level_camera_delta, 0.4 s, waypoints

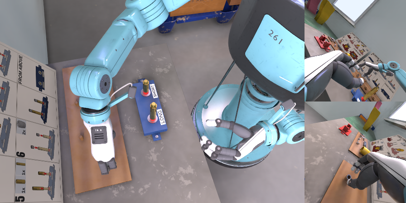R -92 666 181, 1 100 0, 7 0 -100, 29, tips 15 25 125, 24 68 126, 7 69 125. L 155 598 221, -93 0 38, 38 0 93, 31, tips 15 -23 124, 21 -70 125, 4 -70 125. Base. Camera 720, 2 89 45, 100 -3 0

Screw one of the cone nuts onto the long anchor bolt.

R500508500500500500492t500507500i500493500m500494500 L500500500500500500501t500499500i500500500m500500500 B500499500
